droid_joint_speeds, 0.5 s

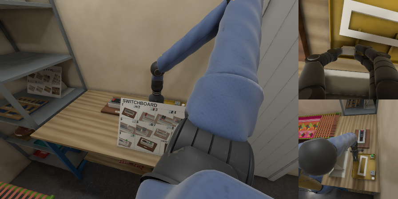R joints 0 122 -35 127 -44 7 -83, 409 -658 44, 1 1 -100, -93 -38 -1, 37, tips 0 -30 176, 15 30 177, -15 30 177. Torso joints 637. Head -58 36. Camera 100 -83 649, 43 -68 -59, -84 -54 0

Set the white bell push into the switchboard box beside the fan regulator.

[0.06, 0.09, 0.00, 0.02, 0.00, 0.09, 0.02, 0.85, 0.000, 0.000, 0.000, 0.000, 0.000, 0.000, 0.000, 0.000, 0.000, -0.002, 0.00, 0.00]
